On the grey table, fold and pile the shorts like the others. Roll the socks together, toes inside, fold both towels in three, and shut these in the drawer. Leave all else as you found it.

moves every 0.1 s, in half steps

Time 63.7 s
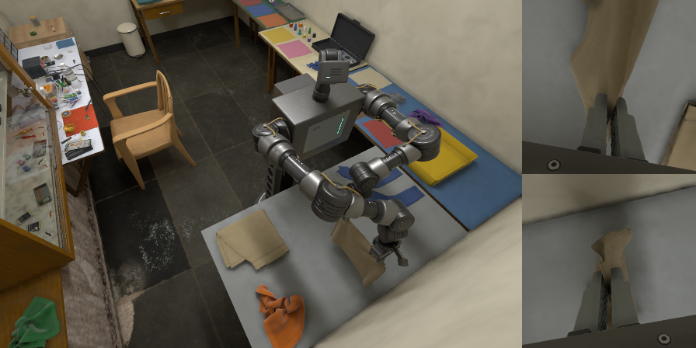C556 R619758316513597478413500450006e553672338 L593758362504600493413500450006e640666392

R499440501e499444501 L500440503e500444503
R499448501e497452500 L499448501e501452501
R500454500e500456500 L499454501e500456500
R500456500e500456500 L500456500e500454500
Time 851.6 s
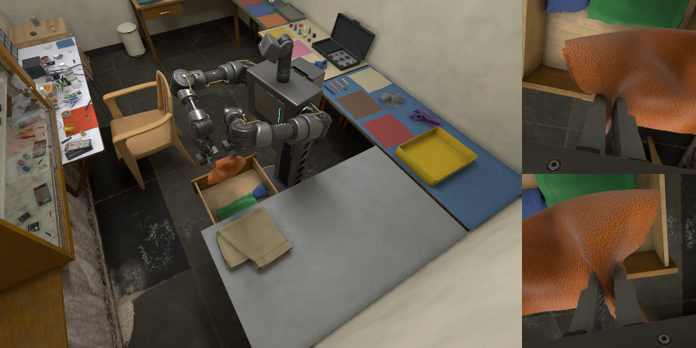C556 R435776444506600504414507449011e409681493 L462776462494600497414493449007e482681412

hold
hold
hold
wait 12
R499512504 L499512501
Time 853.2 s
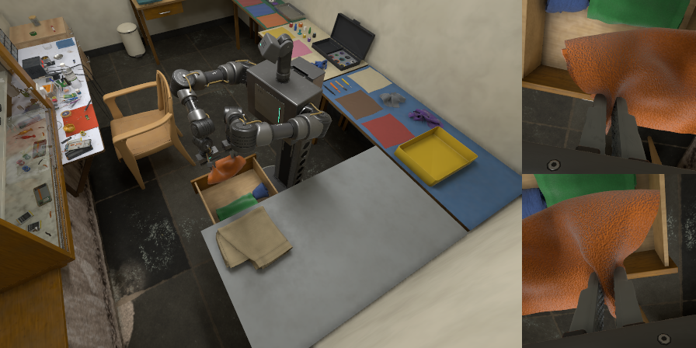C556 R435776444506600504414507449011e409681493 L462776462494600497414493449007e482681412

R496526507 L497526506500502500500
R493544510500504500500 L495544509
R490554513501504501500 L492554512500504500500
R490560513501504501500 L492562512
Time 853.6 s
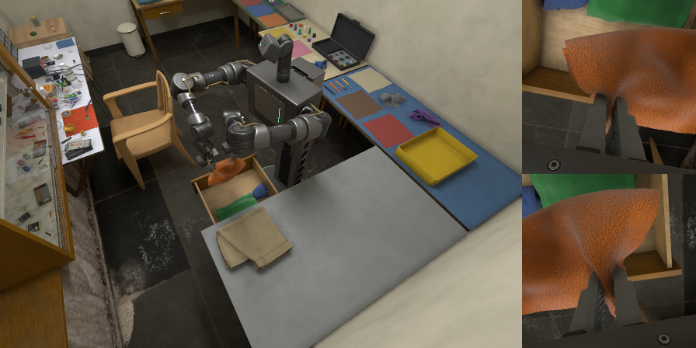C556 R434784446506600504414507450011e408687493 L461783464494600497414493450007e480687414

R490562513 L493562510501504501500
R495562511501504501500 L495562509
R495562511 L495562509503502500500
R495560509501502501500 L495562509504502501500
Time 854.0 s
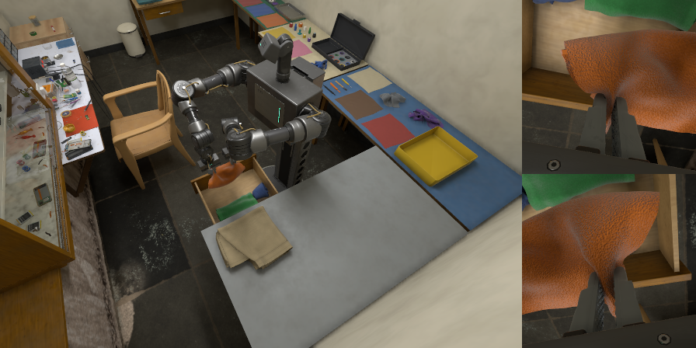C556 R433795448505600505413507451011e407696492 L459795466493600498413493451007e478699415

R493562510503502503500 L493562510e495548506
R495564509 L495562509503502503500
R496562507503500503500 L495562509503500503500
R496562507503500503500 L496562507504500504500
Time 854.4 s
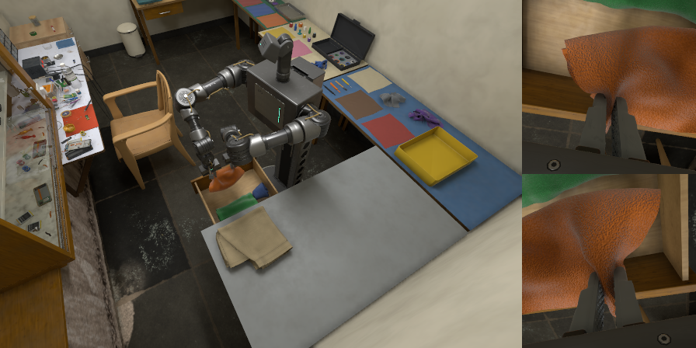C556 R431809450504600507413507451011e407705491 L458809468492600500413493451007e477709417

R497562506503502503500 L496562507
R496562504503502503500 L499562504504502501500
R496562504503502503500 L499562504504502501500e514570494
R497562506 L497562503e517570491
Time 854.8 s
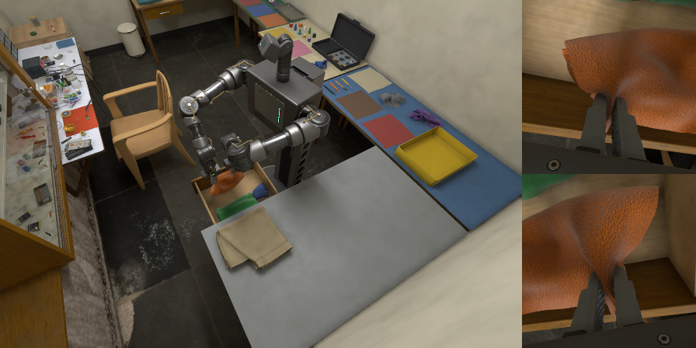C556 R430822451502599510413507451011e410714488 L457822469491600503413493451007e478721416

R500562503501502501500 L499562504503502503500e514562500
R499562501504500501500 L499562501e516556501
R499562501 L499560501503500503500e523566496
R499552501e517550499 L500552500e521560498
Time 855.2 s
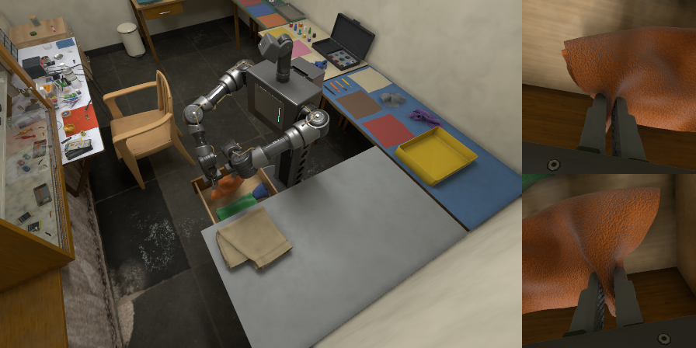C556 R430835452502599512413508451011e414724486 L457834469489599505413493451007e482734416

R499536501e510540504 L500538500e513536498
R500518500e506522500 L499518501501502501500
Re503508500
R500500500501502501500
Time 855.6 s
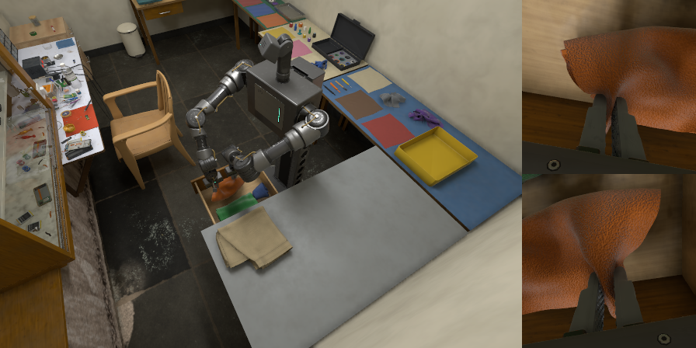C556 R430840452501599512413507451011e416730487 L457839469489599506413493451007e484739416

R500498500501502501500
hold
hold
hold
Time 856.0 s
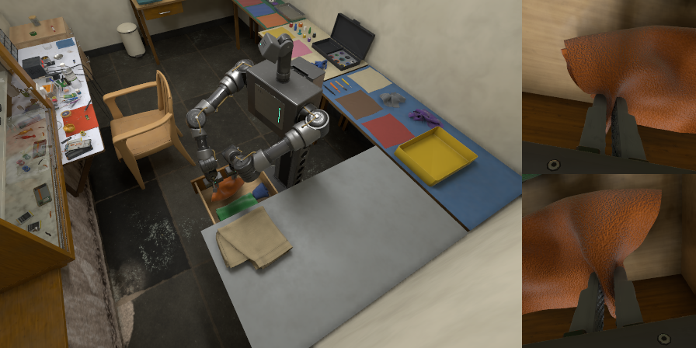C556 R430840452501599513413507451011e416729486 L457839469488599506413493451007e484739416

hold
R500500500
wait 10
R500502500 L501502501
R500506500 L501506501
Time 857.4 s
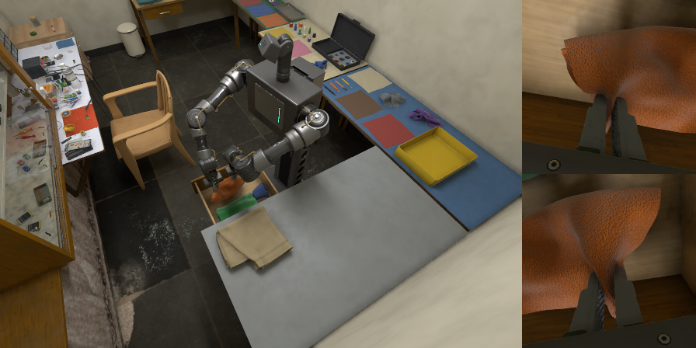C556 R430840452501599513413507451011e416730486 L457839469488599506413493451007e484739416

R499510501501502501500 L500510503
R500510503 L499512501503500500500
R499510504501502501500 L500512503
R497510503501500501500 L500512503503502500500
